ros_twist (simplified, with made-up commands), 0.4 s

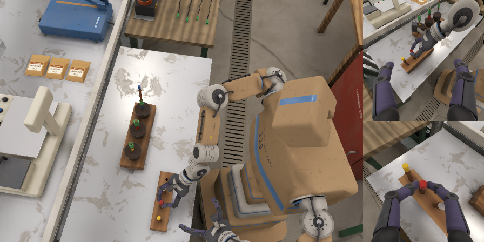R 515 100 139, 62 33 -71, 50 -87 3, 12, tips 0 -15 146, 0 13 147. L 392 190 284, 40 -68 -61, -86 -51 0, 126, tips 0 75 146, 0 -74 147. Base. Camera 520 392 1387, -9 -46 -88, -99 12 4

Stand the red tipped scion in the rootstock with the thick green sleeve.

right_twist: {linear: {x: -0.002, y: -0.003, z: 0.155}, angular: {x: 0.00, y: 0.00, z: 0.00}}
right_gripper: {position: 0.000}
right_thumb: {thumb_x: 0.000, thumb_y: 0.003, thumb_z: -0.001}
right_index: {index_x: 0.000, index_y: 0.000, index_z: 0.000}
left_twist: {linear: {x: 0.000, y: 0.000, z: 0.000}, angular: {x: 0.00, y: 0.00, z: 0.00}}
left_gripper: {position: 0.126}
left_thumb: {thumb_x: 0.000, thumb_y: 0.000, thumb_z: 0.000}
left_index: {index_x: 0.000, index_y: 0.000, index_z: 0.000}
cmd_vel: {linear: {x: 0.000, y: 0.000}, angular: {z: 0.000}}
